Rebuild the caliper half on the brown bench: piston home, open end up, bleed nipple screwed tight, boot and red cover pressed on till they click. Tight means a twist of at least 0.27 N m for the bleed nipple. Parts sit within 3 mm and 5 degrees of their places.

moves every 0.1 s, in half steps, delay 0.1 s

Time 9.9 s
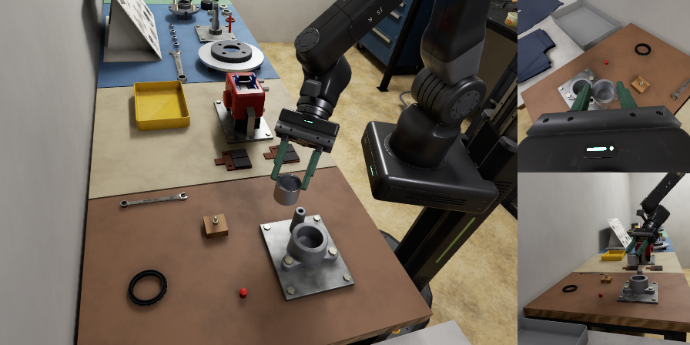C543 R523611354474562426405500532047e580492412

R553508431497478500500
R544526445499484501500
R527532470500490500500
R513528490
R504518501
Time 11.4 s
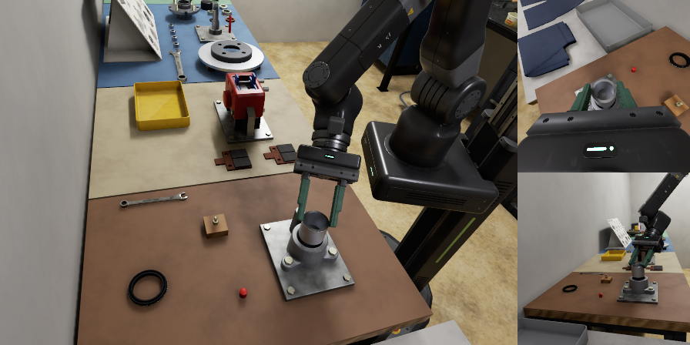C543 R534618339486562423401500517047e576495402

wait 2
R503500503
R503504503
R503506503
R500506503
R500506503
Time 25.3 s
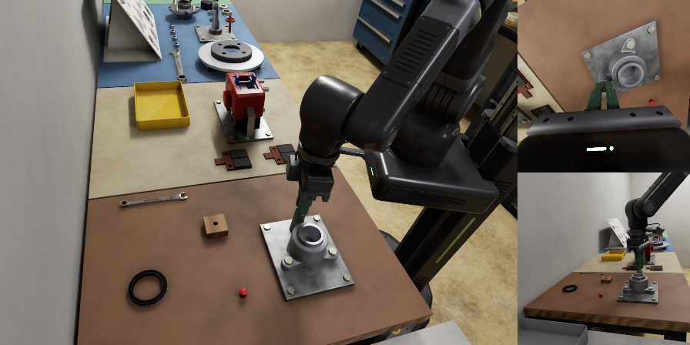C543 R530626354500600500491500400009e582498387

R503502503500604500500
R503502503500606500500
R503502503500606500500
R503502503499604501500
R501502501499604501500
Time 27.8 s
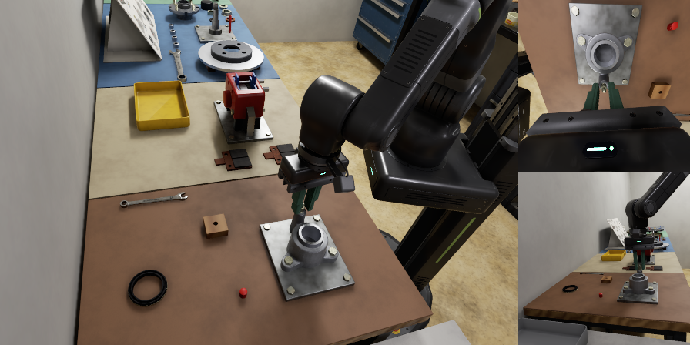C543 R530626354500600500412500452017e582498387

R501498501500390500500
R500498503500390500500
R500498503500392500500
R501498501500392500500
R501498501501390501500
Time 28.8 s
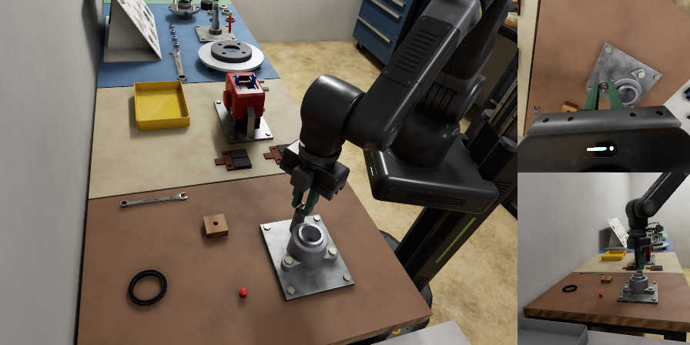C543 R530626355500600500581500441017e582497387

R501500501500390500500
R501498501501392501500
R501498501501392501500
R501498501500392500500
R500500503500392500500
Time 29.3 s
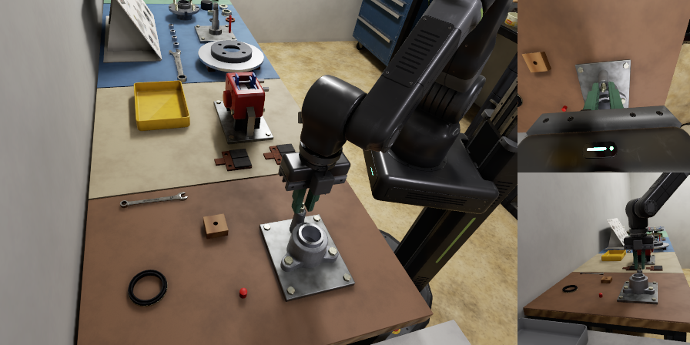C543 R531626354500600500593500537017e582497387

R500500503500390500500
R501500501500390500500
R501498501500392500500
R501498501500398500500
R501498501500436500500
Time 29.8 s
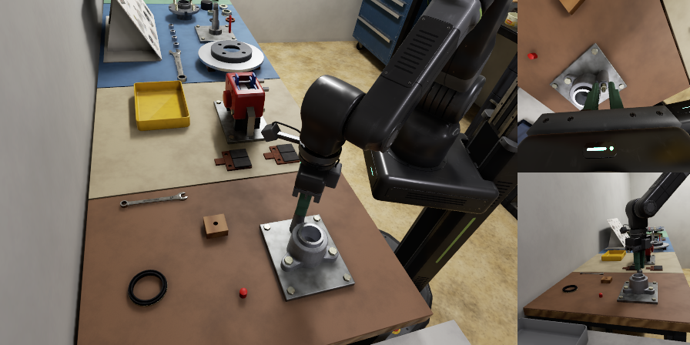C543 R530626354500600500519500598017e582498387

R501498501500476500500
hold
R500500503499500501483
hold
hold
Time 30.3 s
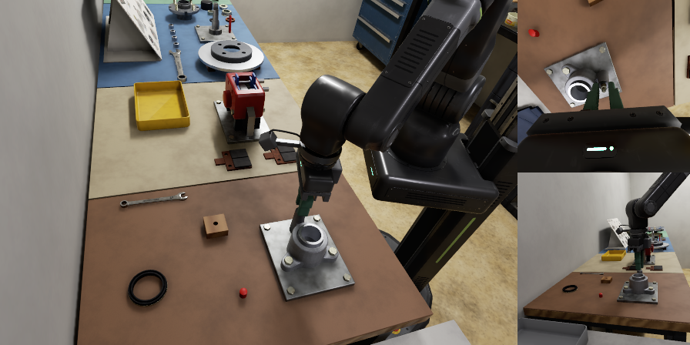C543 R530626354499600500499500600017e582497387

R501498501
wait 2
R501498501500508500500
R501498501500546500500
R501498501500586500500
R501498501500604500500
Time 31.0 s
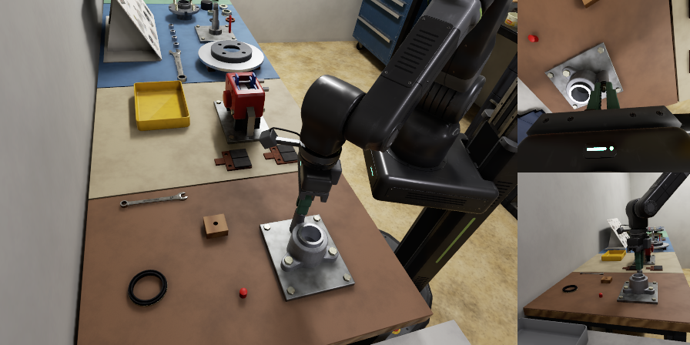C543 R530626354499600500513500599009e582497387

R501498501500608500500
R503498503500608500500
R503498503499608499500
R503498503499608499500
R501498501500610500500
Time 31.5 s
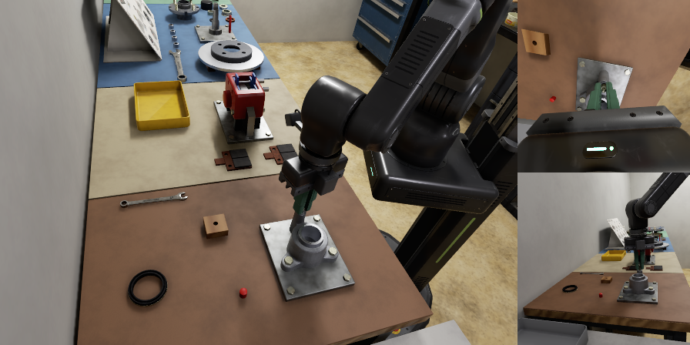C543 R530626354500600500590500544009e582498387

R501498501500610500500
R501498501500608500500
R503498503500608500500
R503498503499610501500
R503498503500610500500
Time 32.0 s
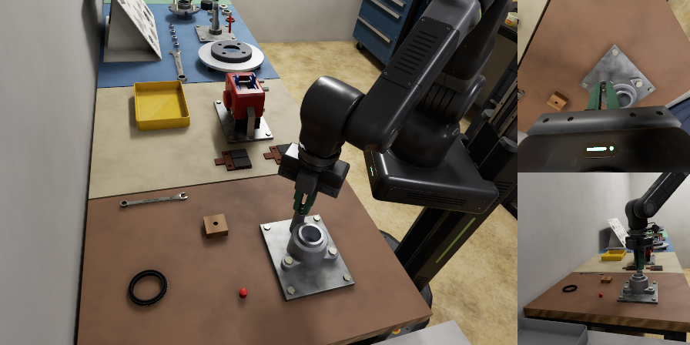C543 R530626354500600501585500447009e582498386

R503498503500608500500
R503498503500608500500
R501498501500610500500
R501498501500610500500
R501498501499608501500
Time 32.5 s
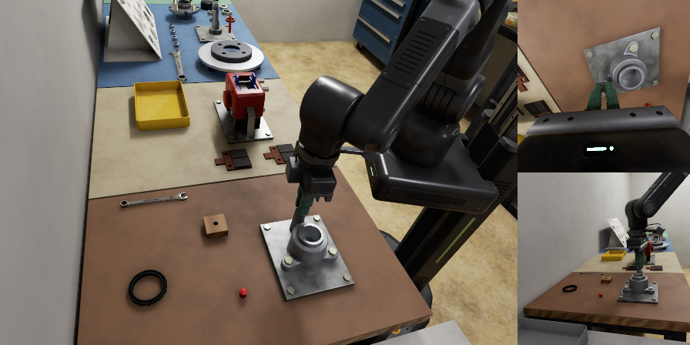C543 R530626354500600501501501400009e582498386

R503498503499608501500
R503498503500608500500
R503498503500610500500
R501498501500610500500
R501498501500608500500
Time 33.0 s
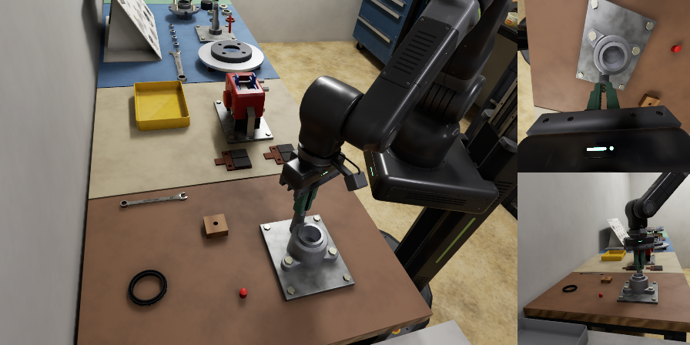C543 R530626354500600500416500446009e582498386

R501498501499608501500
R501498501499610501500
R501498501499602501500
R503498503500564500500
R503498503500524500500
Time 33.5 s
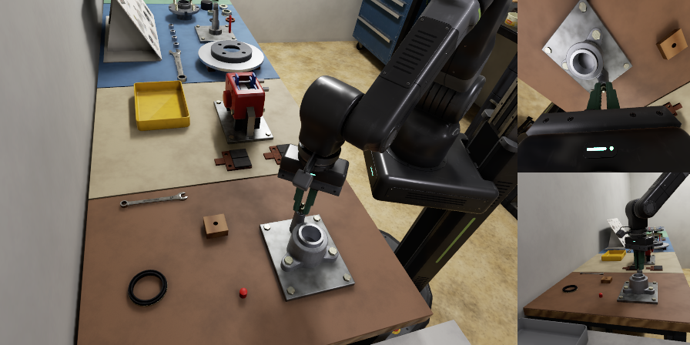C543 R530626354500600500409500541009e582498386

hold
hold
R503498503500498500510
R501498501500498500508
hold
hold
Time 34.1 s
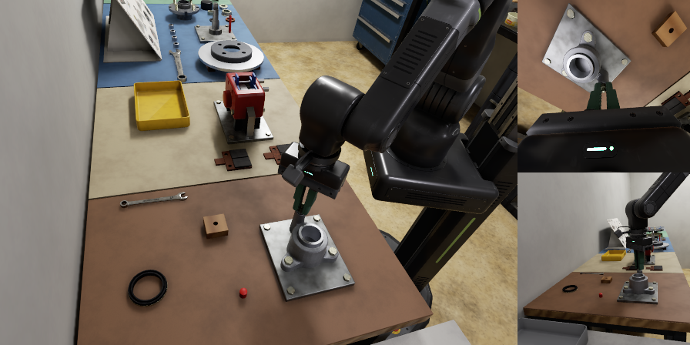C543 R530626354500600500413500550009e582498386

hold
hold
R501498501500494500500
R501498501500456500500
R501500501500414500500
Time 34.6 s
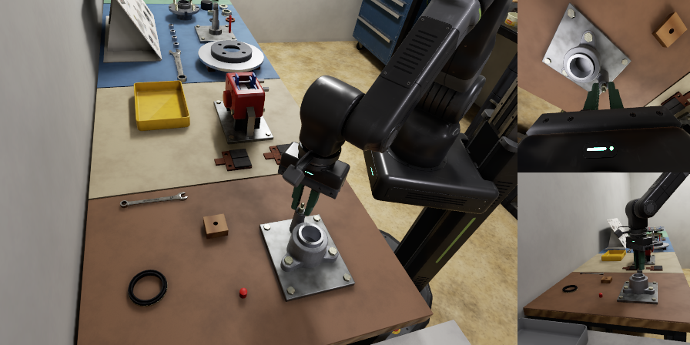C543 R530626354500600500412500548017e582498386

R501500504500396500500
R501498504500392500500
R501498501500390500500
R501498501500390500500
R501500501500392500500
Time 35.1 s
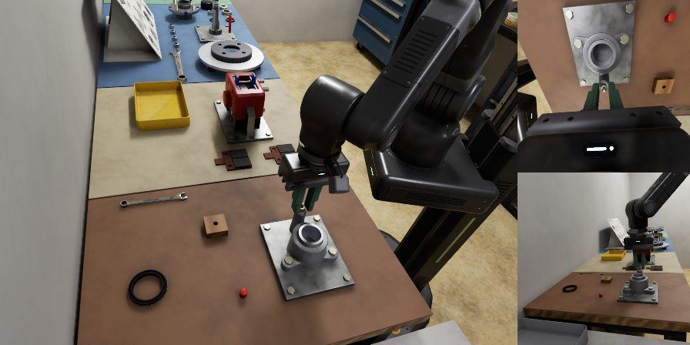C543 R530626355500600500408500461017e582498387

R500498503500392500500
R501498501500392500500
R501498501500392500500
R501500501500390500500
R500500503500390500500
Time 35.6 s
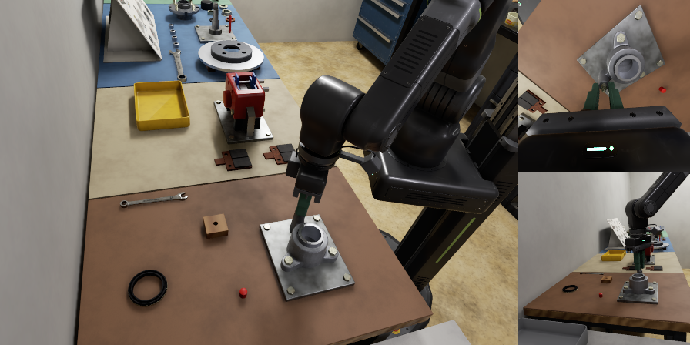C543 R530626354500600500483500401017e582498387

R500498503500392500500
R501498501500392500500
R501498501501392501500
R501500501501390501500
R503500503500390500500
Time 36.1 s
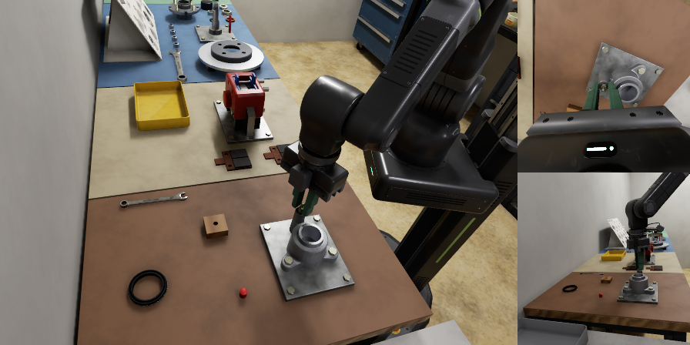C543 R530626354500600500574500433017e582498386

R500498503500392500500
R500498503500392500500
R501498501500392500500
R501500501500390500500
R501498501501390501500
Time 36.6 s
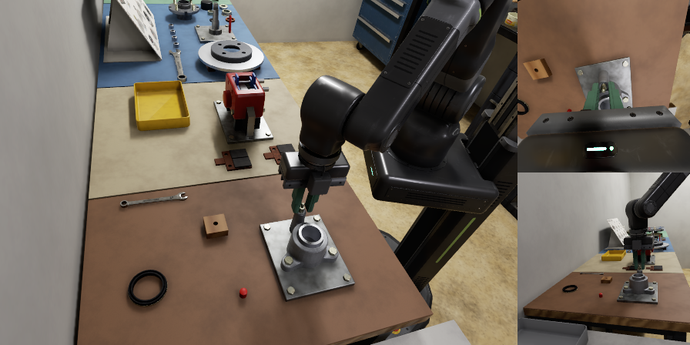C543 R530626354500600500596500527017e582498387

R501498501501392501500
R501498501500392500500
R500500503500392500500
R500500503500398500500
R501498501500436500500
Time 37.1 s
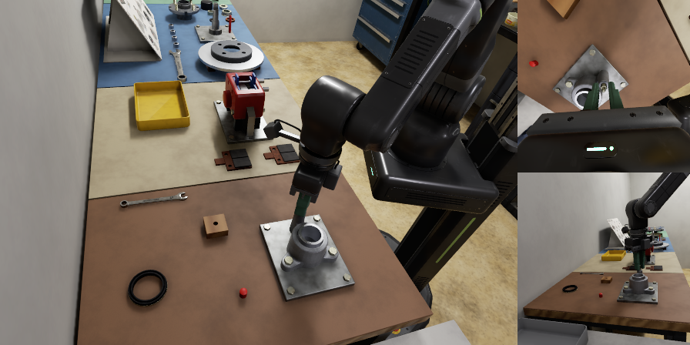C543 R530626354500600500528500596017e582498386

R501498501500476500500
hold
R500500503500500500483
hold
R501498501
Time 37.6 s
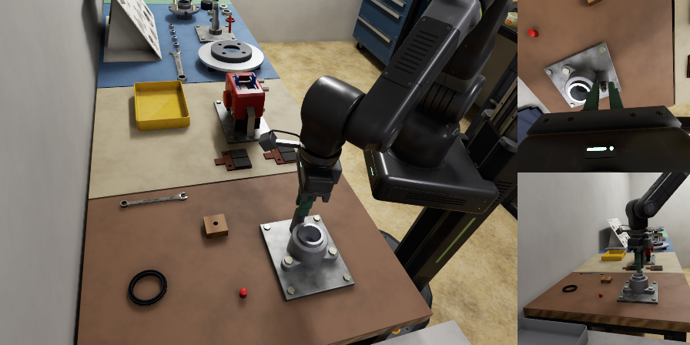C543 R530626354500600500500500600017e582498386

hold
hold
hold
R503498503500508500500
R503498503500544500500
R503498503499584501500
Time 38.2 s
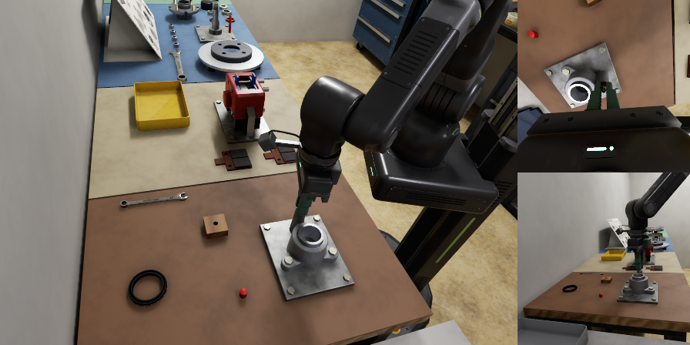C543 R530626354500600500502500600009e582498386

R503498503499606501500
R503498503500610500500
R503498503499610499500
R501498501499608499500
R501498501500608500500
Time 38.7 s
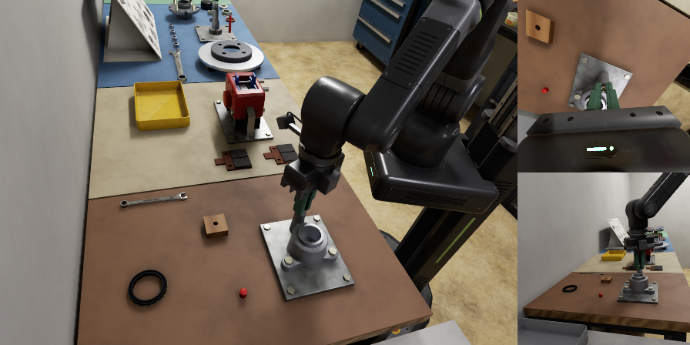C543 R530627354499600500580500560009e582498386

R501498501500610500500
R501498501500610500500
R501498501500608500500
R501498501499608501500
R501498501499608501500
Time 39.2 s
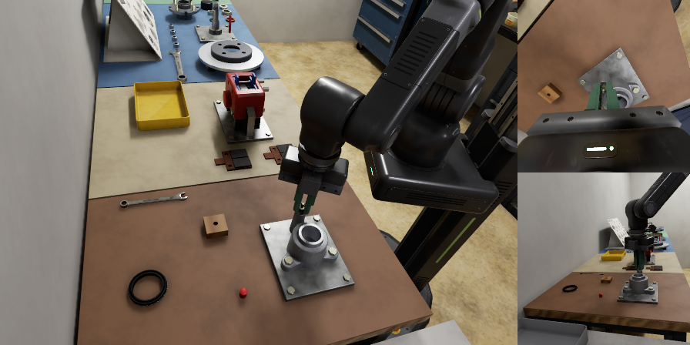C543 R530627355500600501594500465009e582498386

R501498501500608500500
R501498501500610500500
R501498501499610501500
R501498501499608501500
R501498501499608501500
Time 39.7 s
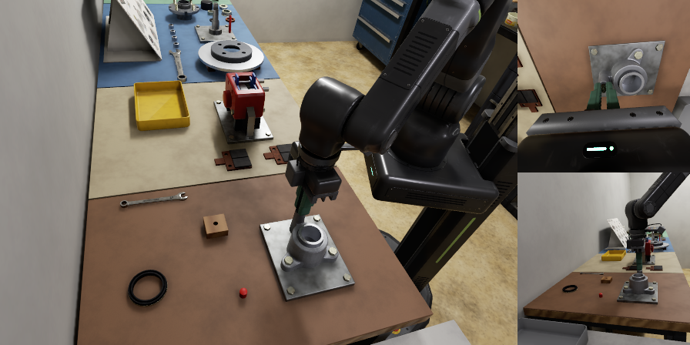C543 R530627354500600501521501402009e582498386

R501498501500610500500
R501498501500610500500
R501498501499608501500
R501498501499608501500
R503498503499608501500
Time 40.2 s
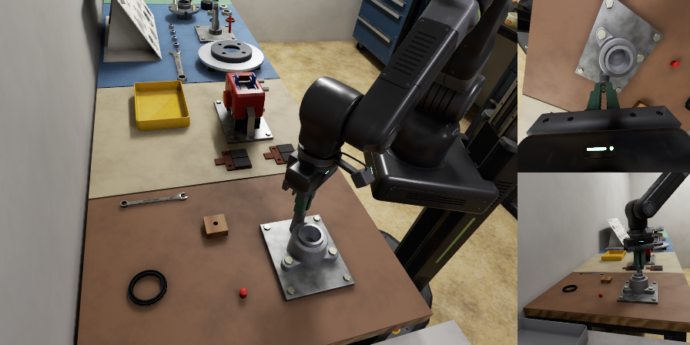C543 R530627354500600500428501430009e582498386

R503498503500608500500
R503498503500610500500
R503498503500610500500
R503498503500602500500
R503498503499564501500
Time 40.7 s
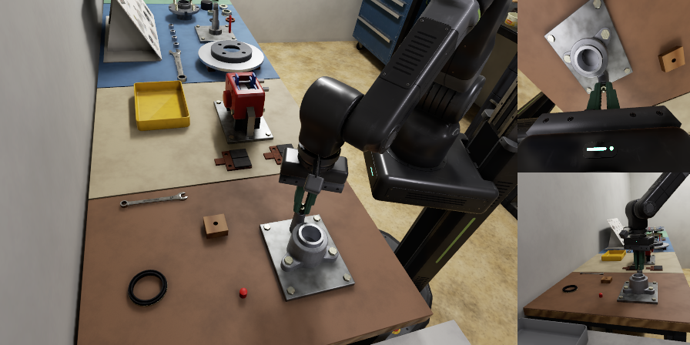C543 R530627354500600500403500523009e582498386

hold
R503498503500504500500
hold
hold
R503498503500498500510
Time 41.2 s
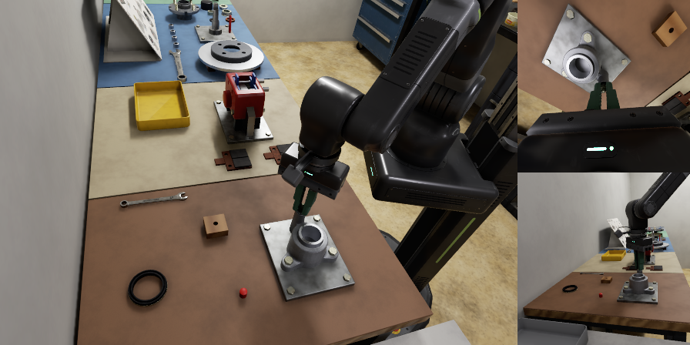C543 R530627354500600500413500550009e582498386

R503498503500498500508
hold
hold
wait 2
R500498500500492500500
R501498501500458500500
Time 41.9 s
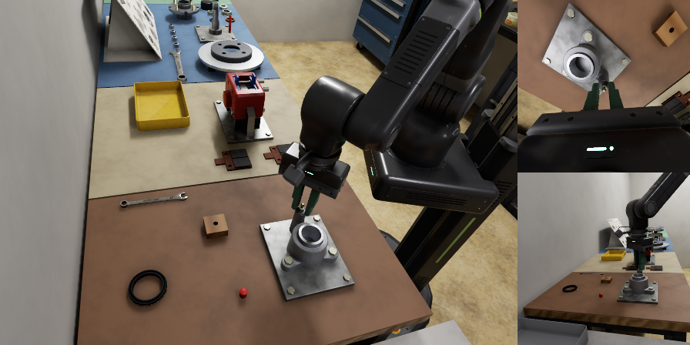C543 R531627355500600500413500550017e582498387

R501500501500420500500
R500500503500402500500
R500498503500398500500
R501498501500396500500
R501498501500396500500
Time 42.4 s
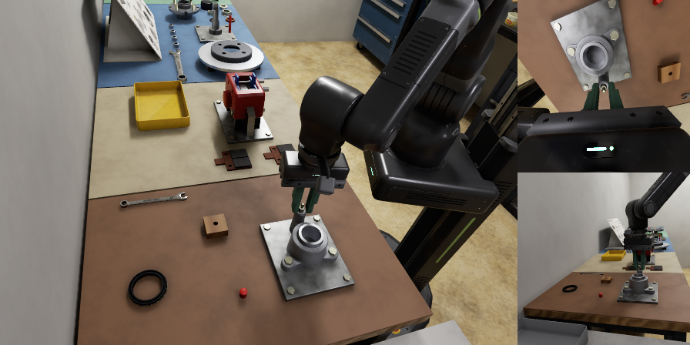C543 R530627354500600500401500484017e582498386

R501500501500398500500
R501500501500398500500
R501498501500398500500
R500498503500396500500
R500498503500396500500
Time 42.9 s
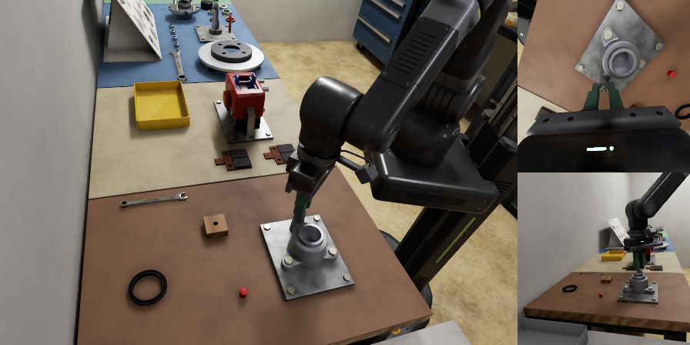C543 R530627354500600500456500410017e582498386

R501498501500398500500
R501498501501398501500
R501500501501396501500
R503500503500396500500
R501498504500398500500
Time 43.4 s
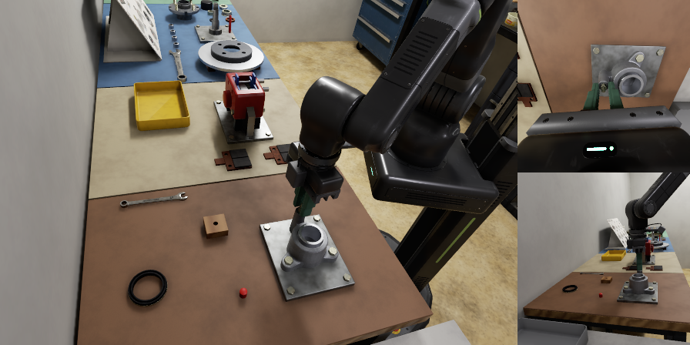C543 R530627354500600500548500412017e582498386

R500498503500398500500
R501498501500398500500
R501500501500398500500
R501498501500396500500
R500498503500396500500
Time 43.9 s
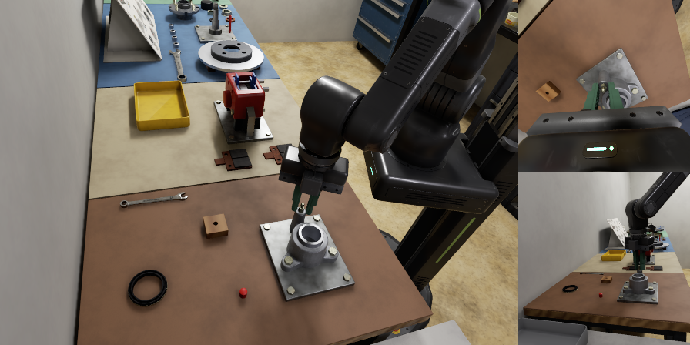C543 R530627354500600500599500487017e582498386

R500498503501404501500
R501500501501440501500
R501500501500478500500
hold
R500498503500500500483
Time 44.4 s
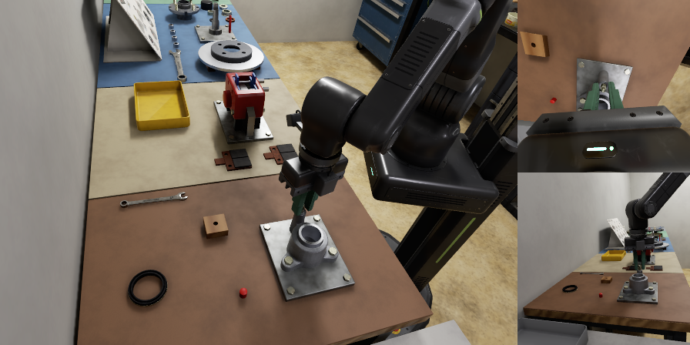C543 R530627354500600501586500551017e582498386

hold
hold
hold
hold
hold
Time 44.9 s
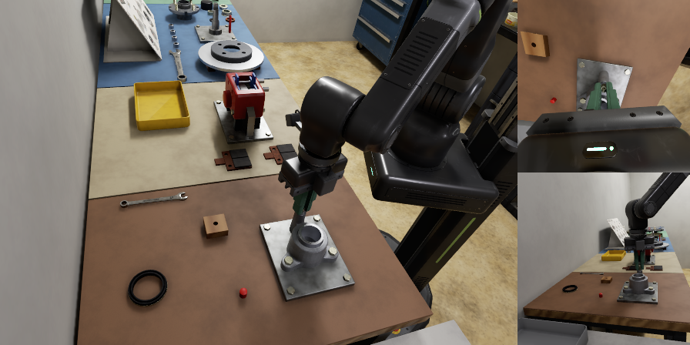C543 R530627354500600501586500551009e582498386

R501498501500508500500
R501500501500544500500
R501500501499582501500
R501500501499600501500
R501500501500604500500
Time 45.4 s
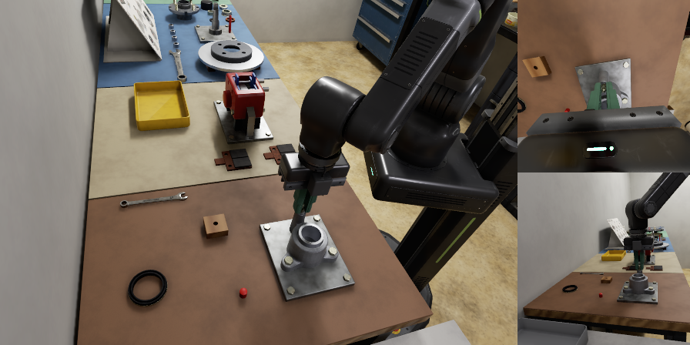C543 R530627354500600501599500512009e582498386

R501500501500606500500
R501500501499606501500
R501500501499604501500
R501500501499604501500
R501500501499606499500
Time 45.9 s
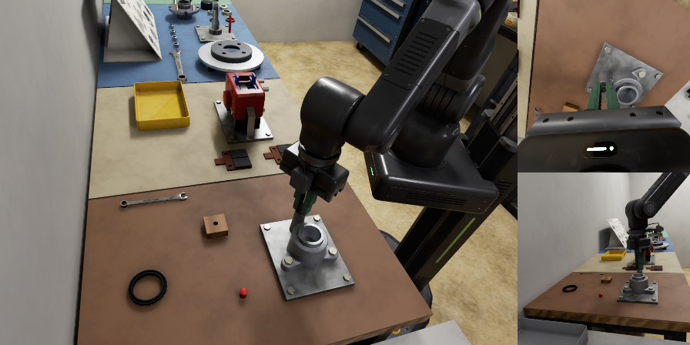C543 R530627354500600501566501425009e582498386

R501500501499606499500
R501500501499604501500
R501500501499604501500
R501500501500604500500
R501500501500606500500
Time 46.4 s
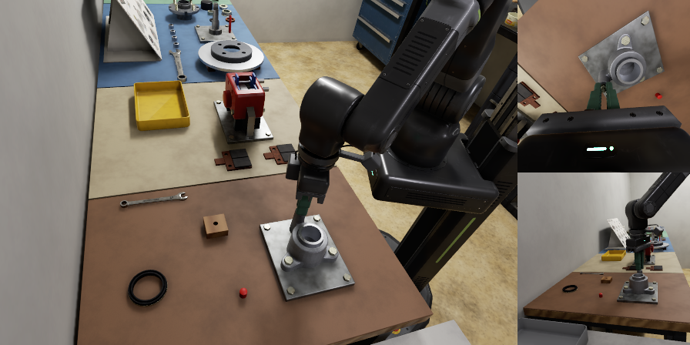C543 R530627354500600500476500403009e582498386

R501500501499606501500
R501500501499604501500
R501500501500604500500
R503500503500598500500
R503500503499562501500
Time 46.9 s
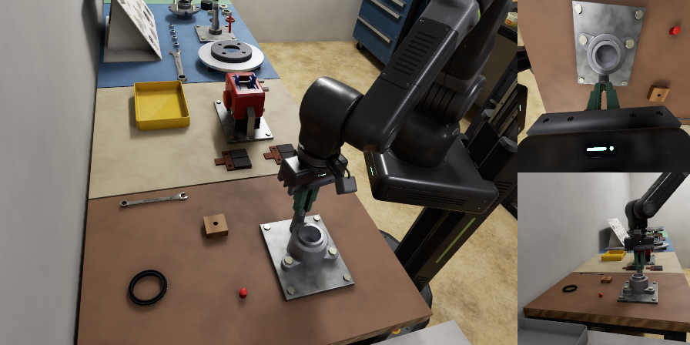C543 R530627354500600500406501465009e582498386

R503498503500524500500
hold
hold
R503498503500500500510
R503498503500500500508
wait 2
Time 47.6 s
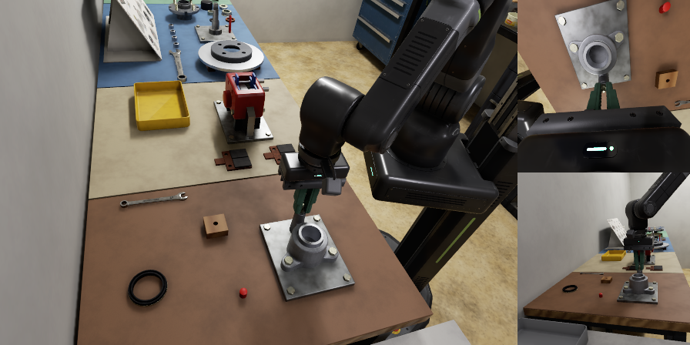C543 R530627354500600500402500483009e582498386

hold
hold
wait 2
R493474501500496500500
R480450500500488500503
R446458494500466500500
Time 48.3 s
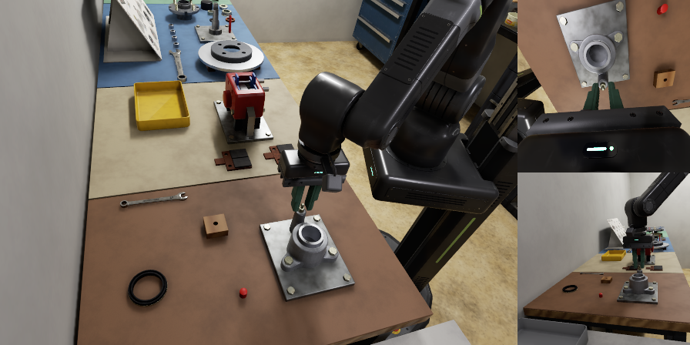C543 R529623354500600500402500481017e582497387

R410482491500444500506
R388500492500434500500
R387504499500432500500
R388506506500430500500
R390506513500430500505
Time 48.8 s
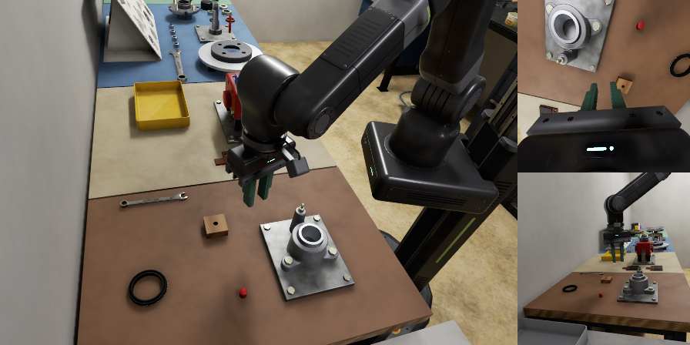C543 R504620353501600500425501433023e571503385

R391508520499430501500
R392510528499430501500
R395512536500432503500
R398514542501432501505
R402516549500432500500
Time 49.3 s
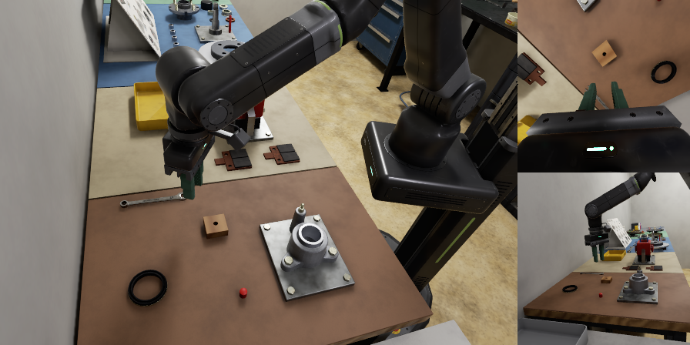C543 R475623360500600500480500402033e552516385

R408524552500434500500
R428546543499448501500
R452564531500462503500
R474560517500480503500
R491542508501492501500
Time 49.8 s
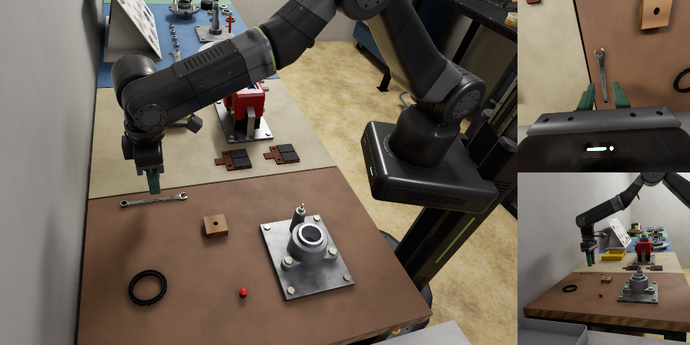C543 R455635370501600500527500404033e536531388

R500522503
R503508500
hold
hold
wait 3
R513510502497500500495
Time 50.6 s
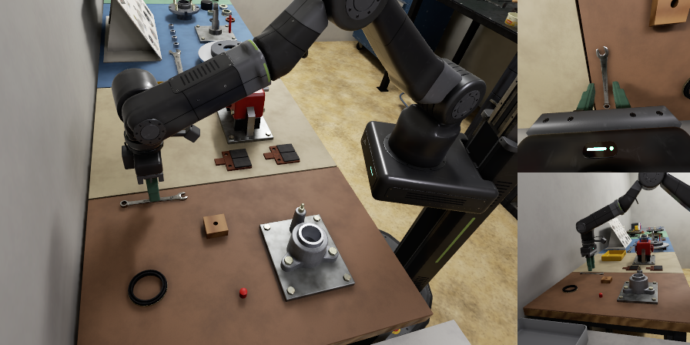C543 R454640370500600501529501404033e533535387

R523522503497502500488
R520526503
R513524502
hold
R501504501
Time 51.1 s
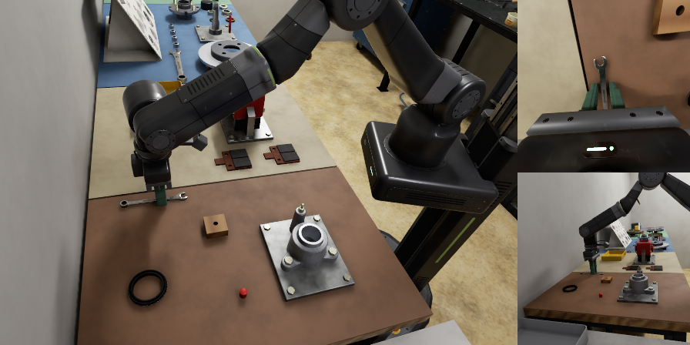C543 R458646371500600500528500404021e533535387

hold
R501498501500500500479
hold
hold
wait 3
R516476496500498500500
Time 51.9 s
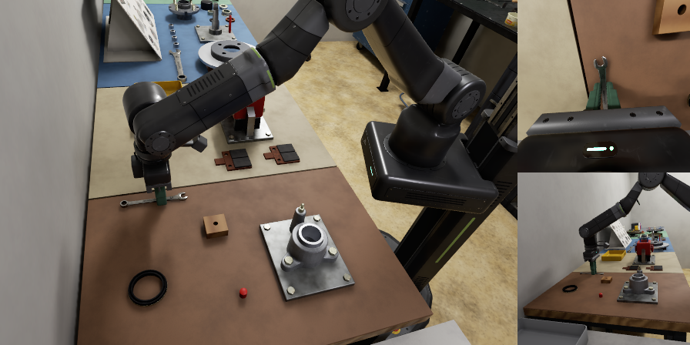C543 R458646371501600500528500404011e533535387

R534454489
R565450475500494500500
R589462465500492500500
R602466458500492500500
R604466460500492500500
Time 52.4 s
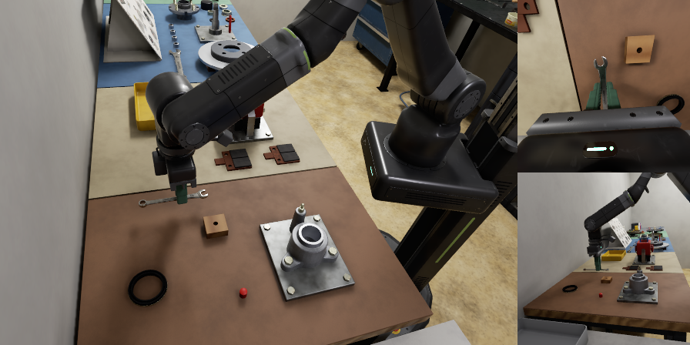C543 R473636364500600500532500405011e543524385

R604466460499490499500
R604468460499490499500
R604468460500492500500
R604468460501492499500
R596470461500492497500
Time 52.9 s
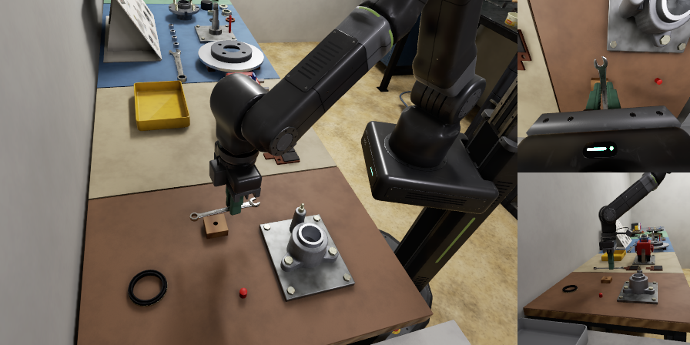C543 R500628353500600500540500408011e562510382

R587476465499492499500
R561494476499494499500
R534510489
R513514496
hold
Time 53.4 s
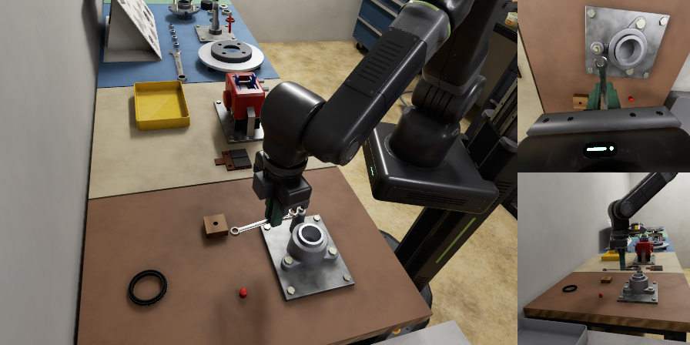C543 R516626346501600500544499410011e573504381

R501500501
hold
R501500501
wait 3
R503498506
R506498509
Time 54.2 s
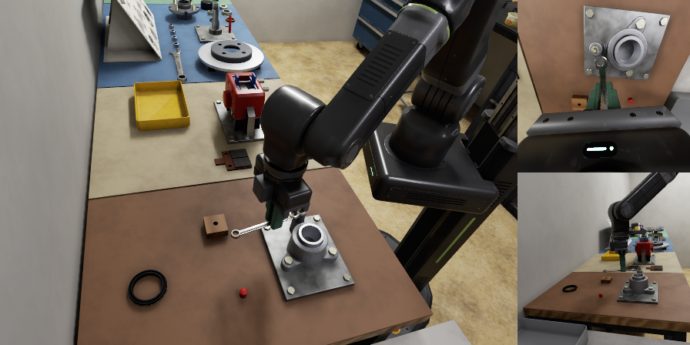C543 R516627346501600500544499410011e573504380

R508498509
R510498507
R508498506
R508500509
R508500509
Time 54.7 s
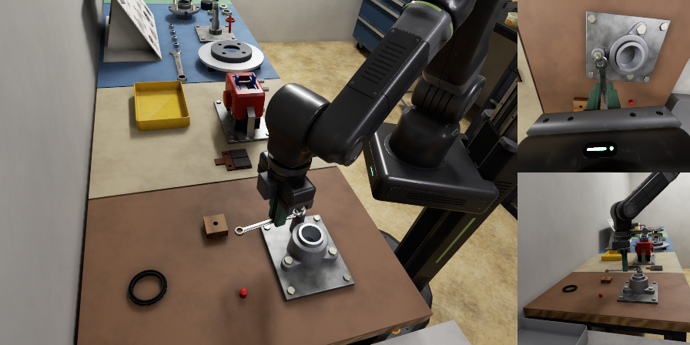C543 R518627347501600500544499410011e574503381

R508498509
R508498509
R508498509
R507498507
hold
